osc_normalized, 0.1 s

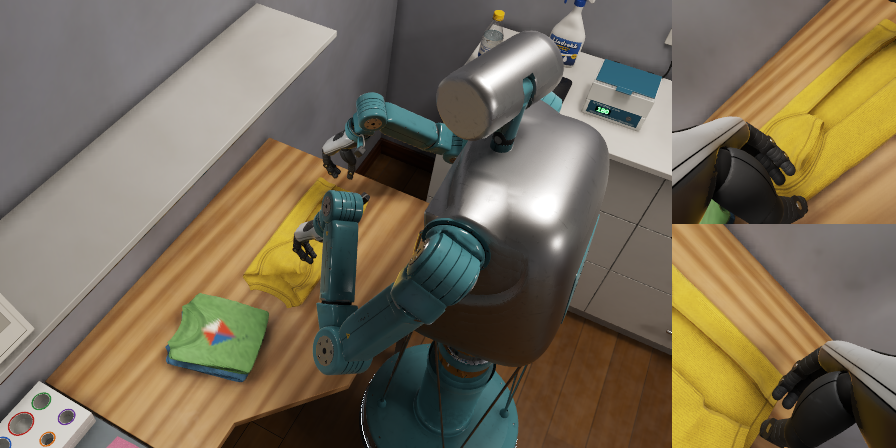R 453 -165 91, -24 -1 -97, 97 5 -24, 24, tips 15 27 125, 21 66 126, 4 66 126. L 372 100 91, -24 -1 -97, -97 -5 24, 24, tips 15 -27 124, 21 -66 125, 4 -66 125. Base. Camera -48 888 1272, 28 -58 -76, -88 -48 4

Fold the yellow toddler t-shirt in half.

[-0.009, 0.000, -0.004, 0.016, -0.014, 0.054, 0.46, 0.000, 0.000, 0.000, 0.000, 0.000, 0.000, 0.000, 0.000, 0.000, 0.020, -0.034, -0.003, -0.003, -0.009, -0.042, 0.46, 0.000, 0.000, 0.000, 0.000, 0.000, 0.000, 0.000, 0.000, 0.000, 0.000, 0.000, 0.000]
